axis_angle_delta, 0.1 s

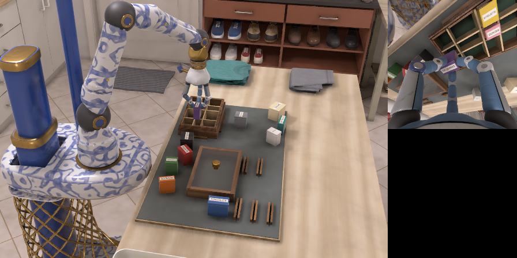R 356 282 136, 1 -6 -100, 87 49 -2, 24, tips 0 -20 147, 16 9 146, -19 11 146. Base. Camera 640 -1230 1038, -16 82 -55, 98 20 0

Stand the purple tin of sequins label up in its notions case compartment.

position: 0.0 0.0 -0.1; rotation: 0.68 0.14 0.72 0.4; gripper: 0.9; thumb: -0.1 0.9 -0.3; index: -0.1 -0.2 -0.1; middle: 0.7 -0.8 -0.4
base: 0.0 0.0 0.0
